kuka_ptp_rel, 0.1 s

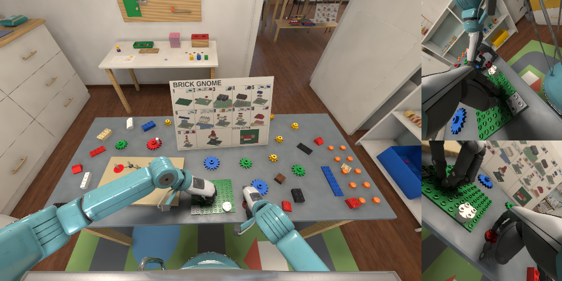R joints -10 16 -31 118 -16 -64 35, 334 -133 -4, 0 0 -100, 100 6 0, 20, tips 17 22 107, 17 70 108, 6 44 64. L joints 33 28 -62 101 56 -56 -34, 349 22 24, 1 -2 -100, -6 100 -2, 4, tips 15 -37 124, 24 -56 125, 6 -56 125. Torso joints 324. Base. Head 0 52. Camera 136 0 633, 62 0 -78, 0 -100 0

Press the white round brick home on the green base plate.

R: PTP_REL {A1 0.06, A2 0.02, A3 0.09, A4 1.66, A5 0.32, A6 -1.63, A7 -0.56}
R: GRIP(25.9)
R: SET_middle({middle_x 0.0, middle_y 1.0, middle_z 2.0})
L: GRIP(9.7)
L: SET_index({index_x -0.6, index_y -0.2, index_z -1.3})
